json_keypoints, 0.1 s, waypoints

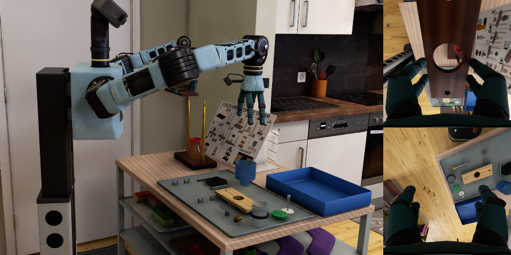R 525 -230 1214, 0 0 -100, 0 100 0, 112, tips 19 -66 131, 19 66 131, -19 66 131, -19 -66 131. L 414 504 1182, 0 -1 -100, 96 29 -1, 74, tips 18 47 131, 19 -44 131, -19 -44 131, -19 47 131. Base. Camera 108 -1594 1509, 16 96 -23, 99 -16 3
{"right": {"points": [524.7, -230.1, 1333.7, 524.5, -296.2, 1213.8, 524.5, -164.5, 1213.6], "thumb": [18.6, -65.9, 131.1], "index": [18.6, 65.7, 131.2], "middle": [-18.6, 65.7, 131.2], "ring": [-18.6, -65.7, 131.2]}, "left": {"points": [414.1, 505.8, 1302.1, 458.9, 517.8, 1181.8, 368.5, 490.6, 1182.5], "thumb": [18.2, 46.6, 131.3], "index": [18.6, -44.0, 131.1], "middle": [-18.6, -44.0, 131.2], "ring": [-18.6, 46.6, 131.2]}, "base": [0.0, 0.0, 0.000]}

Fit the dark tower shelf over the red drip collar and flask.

{"right": {"points": [524.4, -231.4, 1333.6, 524.3, -297.3, 1213.7, 524.3, -165.6, 1213.6]}, "left": {"points": [414.7, 513.8, 1302.1, 453.1, 525.1, 1182.2, 376.7, 503.4, 1182.0], "thumb": [18.1, 32.9, 131.4], "index": [18.6, -22.4, 129.7], "middle": [-18.6, -23.6, 130.0], "ring": [-18.6, 24.7, 130.2]}, "base": [0.0, 0.1, 0.000]}
